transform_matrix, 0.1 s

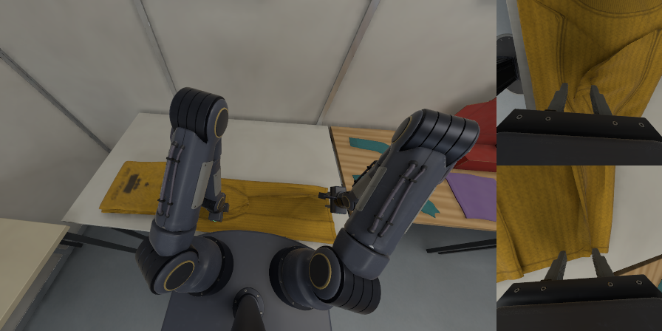R 385 -345 41, 37 1 -93, 93 0 37, 45. L 279 153 48, 14 0 -99, 99 0 14, 39. Base. Head 6 56. Camera 44 6 795, 55 6 -83, 10 -100 0
right matrix: 0.000 0.929 0.370 0.385 1.000 -0.004 0.009 -0.345 0.009 0.370 -0.929 0.041; gripper: 0.045
left matrix: 0.001 0.990 0.144 0.279 1.000 -0.001 -0.003 0.153 -0.002 0.144 -0.990 0.048; gripper: 0.039
base: 0.000 0.000 0.000
head: 0.099 0.979

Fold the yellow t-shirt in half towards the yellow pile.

right matrix: 0.001 0.958 0.287 0.381 1.000 -0.004 0.009 -0.344 0.010 0.287 -0.958 0.066; gripper: 0.051
left matrix: 0.001 0.996 0.090 0.279 1.000 -0.002 0.001 0.155 0.002 0.090 -0.996 0.073; gripper: 0.051
